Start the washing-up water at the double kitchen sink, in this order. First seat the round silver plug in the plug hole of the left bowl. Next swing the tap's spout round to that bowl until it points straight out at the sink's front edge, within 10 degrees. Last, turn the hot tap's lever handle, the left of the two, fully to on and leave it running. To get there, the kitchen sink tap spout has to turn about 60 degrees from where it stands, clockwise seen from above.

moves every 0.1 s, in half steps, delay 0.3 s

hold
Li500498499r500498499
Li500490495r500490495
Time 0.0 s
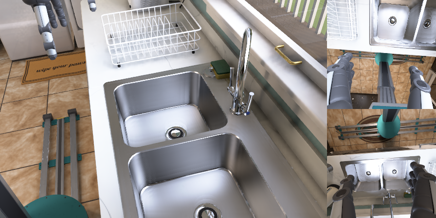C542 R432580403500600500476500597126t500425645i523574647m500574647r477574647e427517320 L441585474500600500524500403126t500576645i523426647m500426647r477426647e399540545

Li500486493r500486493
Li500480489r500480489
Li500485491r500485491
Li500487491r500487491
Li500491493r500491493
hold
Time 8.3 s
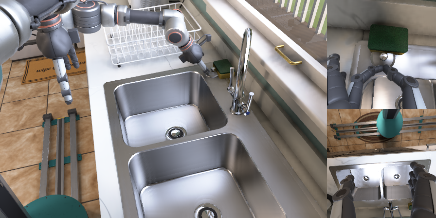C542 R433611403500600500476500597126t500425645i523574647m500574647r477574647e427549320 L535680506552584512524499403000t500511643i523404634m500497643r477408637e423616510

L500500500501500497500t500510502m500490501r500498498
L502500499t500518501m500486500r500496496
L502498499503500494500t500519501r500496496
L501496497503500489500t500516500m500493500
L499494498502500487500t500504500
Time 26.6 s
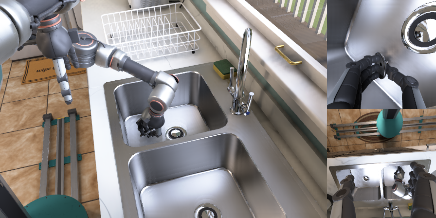C542 R433611403500600500476500597126t500425645i523574647m500574647r477574647e427549320 L473719459473593525568537437006t500512644i523489646m500489646r477489646e421634481

L494488506499500498500
L494486506498500497500
L497482504493500492500
L498478501490500490500
L498482501491500492500
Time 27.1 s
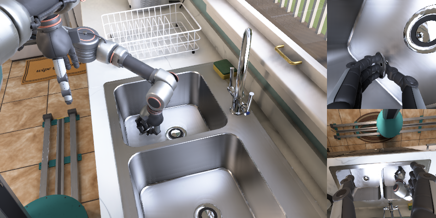C542 R433611403500600500476500597126t500425645i523574647m500574647r477574647e427549320 L472716460474594524569535437005t500512644i523489646m500489646r477490646e422632489

L498488501494500494500
L500492500496500497500
hold
hold
hold
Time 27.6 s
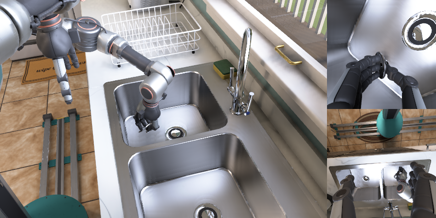C542 R433611403500600500476500597126t500425645i523574647m500574647r477574647e427549320 L472712460481596518571526435005t500512644i523489646m500489646r477490646e422629499

L504500500498498497500
L512500498494498494500
L523498496490496487500
L534498495485492481500
L542496493482490476500
L545496491480490472500
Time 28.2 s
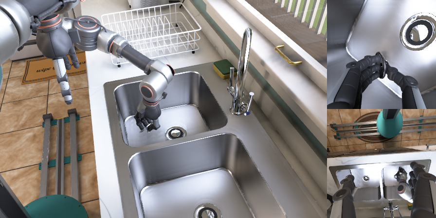C542 R433611403500600500476500597126t500425645i523574647m500574647r477574647e427549320 L474712459484598515573522435005t500512644i523489646m500489646r477490646e422629502

L547496494477490472500
L548496491477490472500
L548498491479490471500
L548500491479488471500
L547502490479490471500
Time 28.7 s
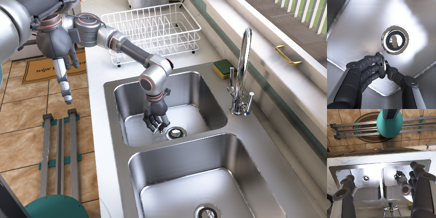C542 R433611403500600500476500597126t500425645i523574647m500574647r477574647e427549320 L486711457507600496580492441005t500512644i523489646m500489646r477490646e420630511

L548504491481490470500
L550506490482490469500
L547510490484490468500
L547510490484488468500m500506498r500508497
L550512490484488468500
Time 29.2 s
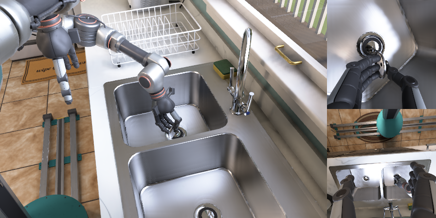C542 R433611403500600500476500597126t500425645i523574647m500574647r477574647e427549320 L499711454533593481579463452005t500512644i523489646m500489646r477490646e418633515

L551512489484488468500
L549512489484490468500
L540512489487492473500
L531514494490492478500
L520514495493494483500
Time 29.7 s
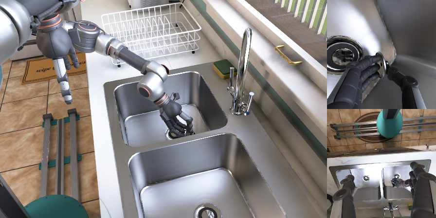C542 R433611403500600500476500597126t500425645i523574647m500574647r477574647e427549320 L515713451563573473567432469005t500512644i523489646m500489646r477490646e416641512

L510514497495498491500
L504510500498498497500
L500506500
hold
hold
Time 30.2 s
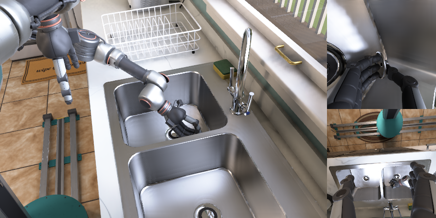C542 R433611403500600500476500597126t500425645i523574647m500574647r477574647e427549320 L521716450574561471557421478005t500512644i523489646m500489646r477490646e415646507

hold
Lt500494498i500504499m500503499r500504499
L498502501t500499500i500501500m500501500r500501500
Lt500501500i500499500m500499500r500499500
Lt500502500i500498500m500498500r500498500
L500500500t500502500i500497500m500497500r500497500
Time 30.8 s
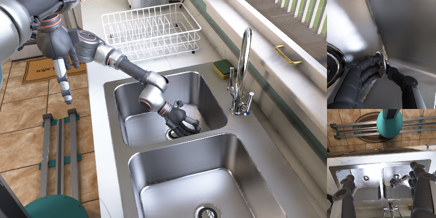C542 R433611403500600500476500597126t500425645i523574647m500574647r477574647e427549320 L521717449574561472557421478006t500513644i523489646m500489646r477489646e415646507

Lt500503500i500497500m500497500r500497500
Lt500509500i500492500m500491500r500491500
Lt500509500i500491500m500491500r500491500
hold
Lr500496500
